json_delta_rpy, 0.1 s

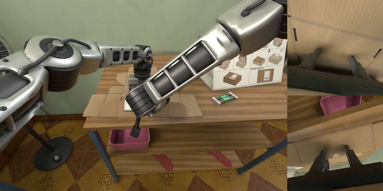R 460 5 51, 64 1 -77, 0 100 1, 51. L 523 5 16, -20 0 -98, 0 -100 0, 80. Base. Head 0 42. Camera 121 0 411, 74 0 -67, 0 -100 0

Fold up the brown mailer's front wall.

{"right": {"position": {"x": 0.9, "y": 0.1, "z": -0.9}}}
